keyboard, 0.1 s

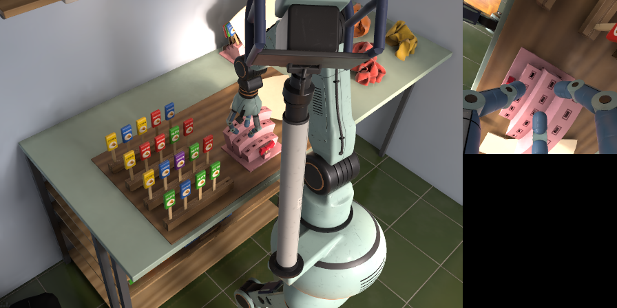R 109 1073 1128, 1 100 -1, -69 2 72, 37, tips 0 -27 147, 23 14 147, -23 14 147. Base. Camera 1242, 4 73 69, 100 -6 0

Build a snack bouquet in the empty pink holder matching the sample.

> a19 r8 s7 j1
